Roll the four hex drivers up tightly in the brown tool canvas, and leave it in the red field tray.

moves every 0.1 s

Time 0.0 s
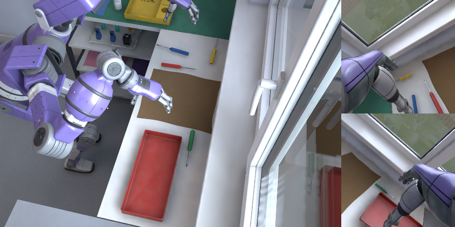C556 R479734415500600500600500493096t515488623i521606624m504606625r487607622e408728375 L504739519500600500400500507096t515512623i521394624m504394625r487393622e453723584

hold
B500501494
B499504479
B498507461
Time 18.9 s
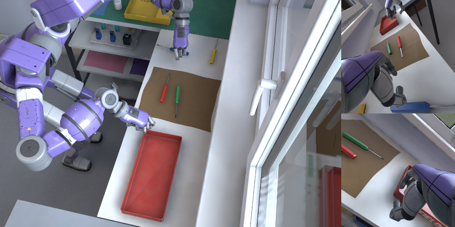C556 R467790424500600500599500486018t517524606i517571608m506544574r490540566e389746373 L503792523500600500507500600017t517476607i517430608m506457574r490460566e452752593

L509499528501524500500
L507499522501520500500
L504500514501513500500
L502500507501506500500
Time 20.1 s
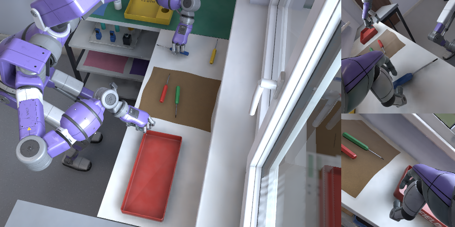C556 R467790424500600500599500486018t517524606i517571608m506544574r490540566e389746373 L503799535500600500536500593017t517476607i517430608m506457574r490460566e453753592

L499512500
L500507500
hold
hold
Lt500497500i500502501
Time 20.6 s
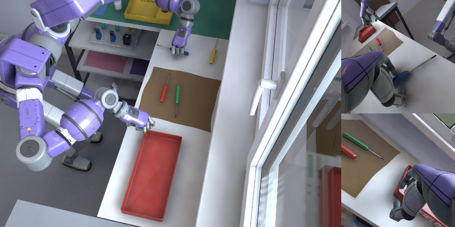C556 R466790424500600500599500486018t517524606i517571608m506544574r490540566e389746373 L503802535500600500536500593017t517476607i517430607m506457574r490460566e452755592

Lt500495500i500505501
hold
Li500505500
Li500505500
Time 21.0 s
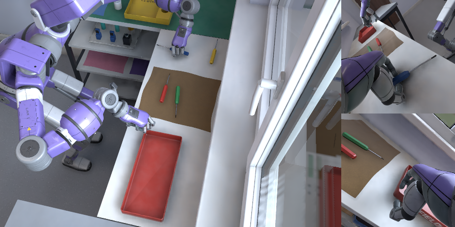C556 R466790424500600500599500486018t517524606i517571608m506544574r490540566e389746373 L503802535500600500536500593010t517471607i518435608m506457574r490460566e452755592

Lt500499500i500505500
Lt500498500i500505501
Lt500499500i500500501
Lt500499499i500501499m500500499
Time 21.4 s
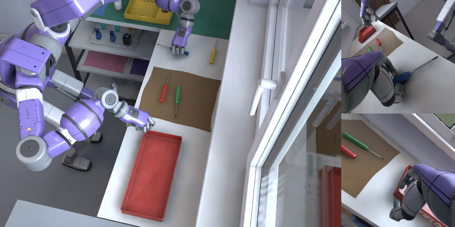C556 R466790424500600500599500486018t517524606i517571608m506544574r490540566e389746373 L503802535500600500536500593007t517470607i518440608m506457574r490460566e452755592

Lt501497498i501502498m500500497r500500497
hold
Lt500497499i500504499m500500497r500500497
Li500504499m500500497r500500497
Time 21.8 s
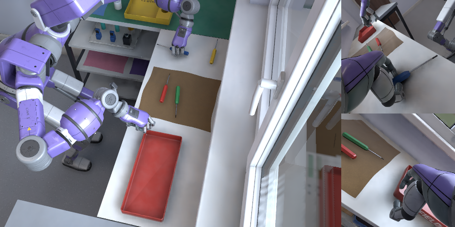C556 R467790424500600500599500486018t517524606i517571608m506544574r490540566e389746373 L503802535500600500536500593005t518468606i518439607m506457571r490460563e452755592

Lm500500497
Lm500500497r500500497
L500499500
L500487500m500500497r500499498
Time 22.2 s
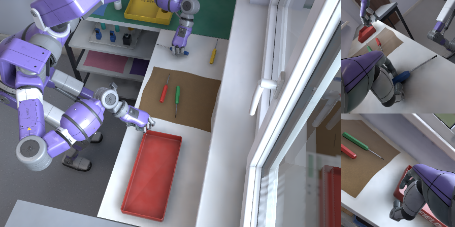C556 R467790424500600500599500486018t517524606i517571608m506544574r490540566e389746373 L503802535500600500536500593005t518468606i518440607m506457567r490460559e452755592

L499475498500498500500
L495476488500490500500
L490484478500482500500m500499499r500499499e492492511
L487492472500476500500e490493513
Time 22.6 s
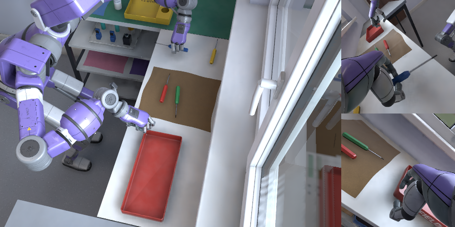C556 R467790424500600500599500486018t517524606i517571608m506544574r490540566e389746373 L501793530500600501522500598005t518468606i518440607m506456565r490459558e451751595

L486498470500474500500
L485501469499473500500
L485501468499473500500
L484500469499474500500
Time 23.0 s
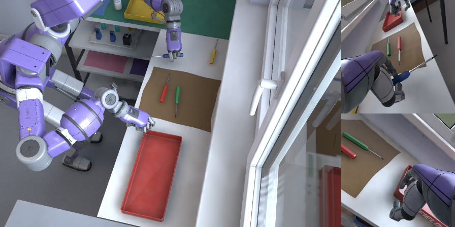C556 R467790424500600500599500486018t517524606i517571608m506544574r490540566e389746373 L495793517500600501483499598006t518468606i518440607m506456564r490458557e448751598

L484500468500474500500
L485500468500473500500
L485501468499473500500
L485501468499473500500
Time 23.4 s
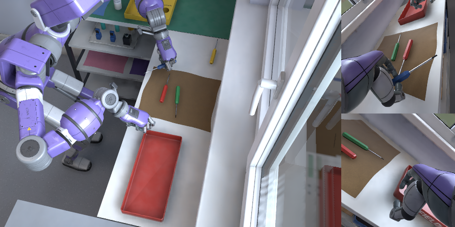C556 R467790424500600500599500486018t517524606i517571608m506544574r490540566e389746373 L488793503500600501446499584006t518468606i518440607m506456564r490458557e452752594

L485501469500473500500
L485500468500473499500e523508463
L485500468500473499500e523508457
L486500468500473500500e522509449
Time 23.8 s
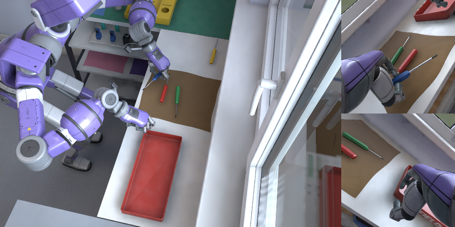C556 R467790424500600500599500486018t517524606i517571608m506544574r490540566e389746373 L482793489500600500417500556006t518468606i518440607m506456564r490458557e461756578

L486501470500474500500
L488500475500478500500
L490500481500483500500
L495500489500491500500
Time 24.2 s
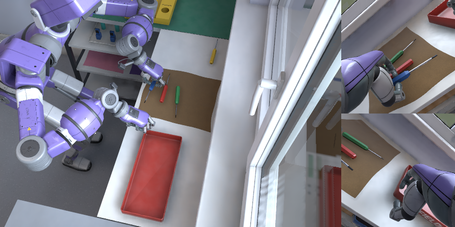C556 R467790424500600500599500486018t517524606i517571608m506544574r490540566e389746373 L477793478500600500403500526006t518468606i518440607m506456564r490458557e467760558

L498500496500497499500
hold
hold
L501510500500502501500
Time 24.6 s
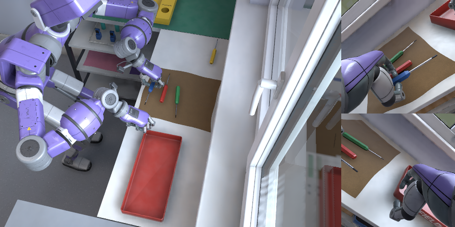C556 R467790424500600500599500486018t517524606i517571608m506544574r490540566e389746373 L476793477501600500403501523006t518468606i518440607m506456564r490458557e467760556

L502518500
L505519499500502500500
L509515498500502500500
L512509497e500499502
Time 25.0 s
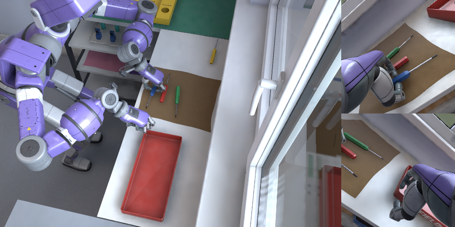C556 R467790424500600500599500486018t517524606i517571608m506544574r490540566e389746373 L479801476500600500404500526006t518468606i518440607m506456564r490458557e466763557

L514503497i501503499
L510500497t500499500i500501500
L505500498t500501500i500499500
Lt500502500
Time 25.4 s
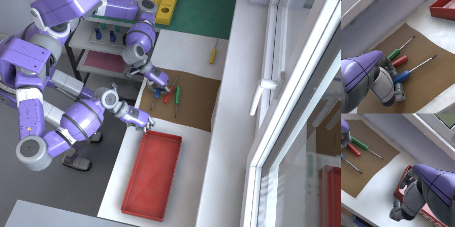C556 R467790424500600500599500486018t517524606i517571608m506544574r490540566e389746373 L483802475500600500404500527007t518469607i518439608m506456564r490458557e466762557

Lt500502500i500498500
Lt500503500i500498500
L500497500t500503500i500496500
L502486502
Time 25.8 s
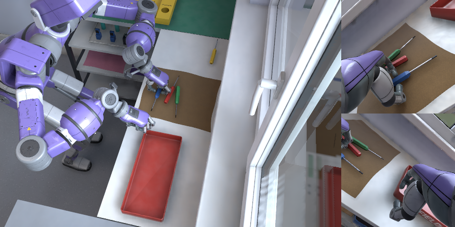C556 R467790424500600500599500486018t517524606i517571608m506544574r490540566e389746373 L483801475500600500404500527011t518472607i518436608m506456564r490458557e466762557

L506476505
L517479515t499503500i499496500m500501505r500501504
L529488526m500501507r500501505
L536494533m500501507r500501506e494489533
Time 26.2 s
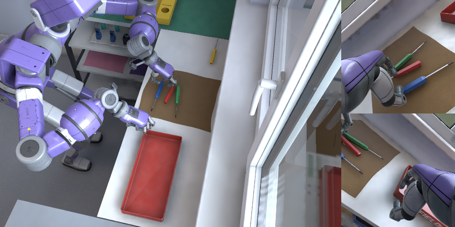C556 R467790424500600500599500486018t517524606i517571608m506544574r490540566e389746373 L490793482500600500404500527016t517475607i517432608m506457569r490459561e466758563

L538498534m500500505r500501505e492490532
L538499533e491493528
L537499533e491494524
L537499533e492495521
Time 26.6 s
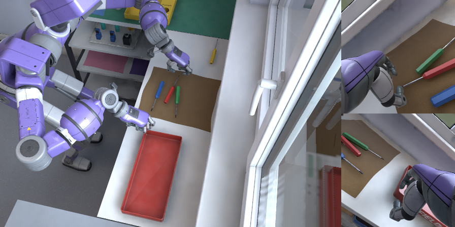C556 R467790424500600500599500486018t517524606i517571608m506544574r490540566e389746373 L506793496499600500404499527017t517476607i517431608m506457574r490460566e463754576

L539499534e493495517
L538499534e494495514
L537499533500499499500e495495511
L537499534
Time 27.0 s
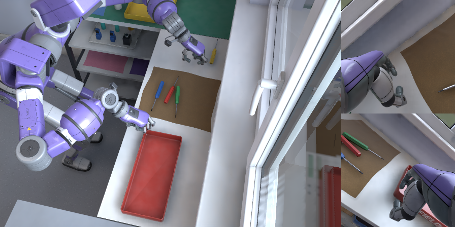C556 R466790424500600500599500486018t517524606i517571608m506544574r490540566e389746373 L523792511500600500404500526017t517476607i517431608m506457574r490460566e460752582

L537499533
L537499534
L536499532
L531499528
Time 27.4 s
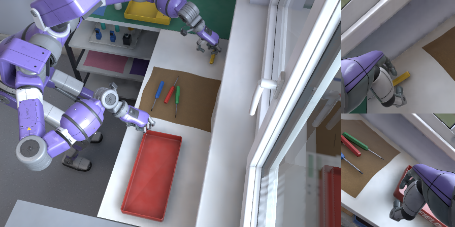C556 R467790424500600500599500486018t517524606i517571608m506544574r490540566e389746373 L539792526500600500403500526017t517476607i517431608m506457574r490460566e460751583

L522500520
L512500510
hold
hold
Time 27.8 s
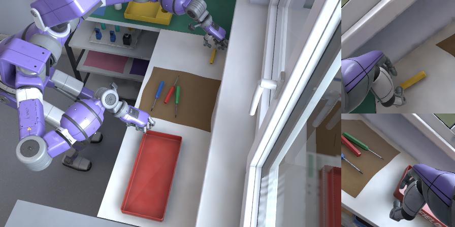C556 R467790424500600500599500486018t517524606i517571608m506544574r490540566e389746373 L545792532500600500403500526017t517476607i517431608m506457574r490460566e461751581

hold
L499509495
L498517491500499500500
L498520491
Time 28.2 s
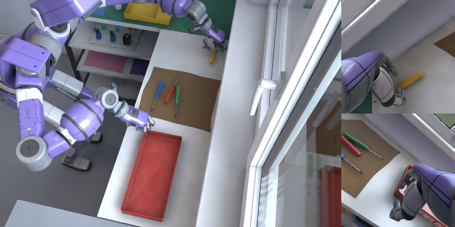C556 R466790424500600500599500486018t517524606i517571608m506544574r490540566e389746373 L545794530500600500403500526017t517476607i517431608m506457574r490460566e461752580

L498518495e500504499
L499515498
L500511500
L500507500
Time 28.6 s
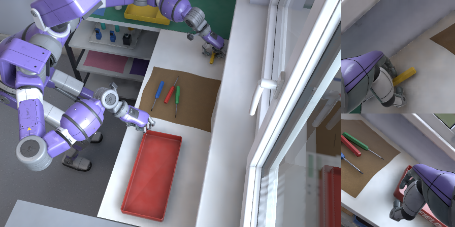C556 R467790424500600500599500486018t517524606i517571608m506544574r490540566e389746373 L544802528500600500403500525017t517476607i517431608m506457574r490460566e461754580

hold
hold
Lt501497500i500502501
Lt501495500i501504501
Li501505501
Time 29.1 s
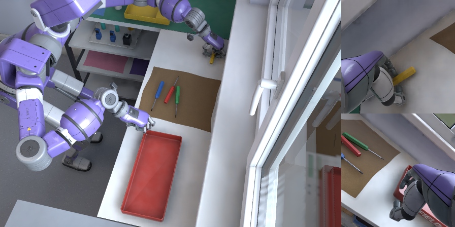C556 R466790424500600500599500486018t517524606i517571608m506544574r490540566e389746373 L544802528500600500403500525014t517473607i517433608m506457574r490460566e461754580

Lt500497500i500505500
Li500505500
Lt500498500i500505500
Lt500498500i500505500
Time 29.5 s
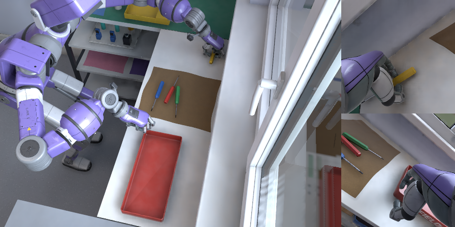C556 R466790424500600500599500486018t517524606i517571608m506544574r490540566e389746373 L544802528500600500403500525007t517470607i518439608m507457574r490460566e461754580

Lt500501500i500501500
Lt500498499i500502499m500500499r500500499
Lt500497498m500500497r500500497
Lt501495498i501504499
